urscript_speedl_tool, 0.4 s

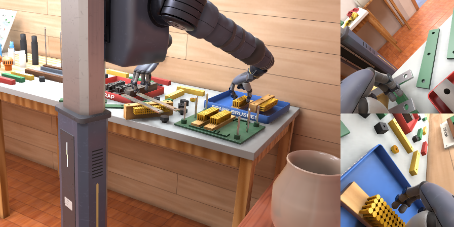R 340 510 1752, 19 94 28, -82 0 57, 46, tips 15 16 125, 24 77 126, 7 78 125, -10 40 66, -21 39 60. L -92 476 1692, 0 100 0, 67 0 75, 40, tips 15 -19 124, 24 -74 125, 6 -74 125, -10 -40 66, -21 -39 60. Base. Camera 561, 2 32 95, 100 -6 0

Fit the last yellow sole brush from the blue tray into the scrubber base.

speedl(in_tool([0.000, 0.000, 0.000, 0.00, 0.00, 0.00]), a=5) # right
rq_move(133) # right
set_thumb([0.000, 0.000, 0.000]) # right
set_index([0.000, 0.000, 0.000]) # right
set_middle([0.000, 0.000, 0.000]) # right
set_ring([0.000, 0.000, 0.000]) # right
set_little([0.000, 0.000, 0.000]) # right
speedl(in_tool([-0.035, -0.016, 0.004, -0.01, 0.00, 0.31]), a=5) # left
rq_move(149) # left
set_thumb([0.000, 0.000, 0.000]) # left
set_index([0.000, 0.000, 0.000]) # left
set_middle([0.000, 0.000, 0.000]) # left
set_ring([0.000, 0.000, 0.000]) # left
set_little([0.000, 0.000, 0.000]) # left
set_base([0.000, 0.000, 0.000])
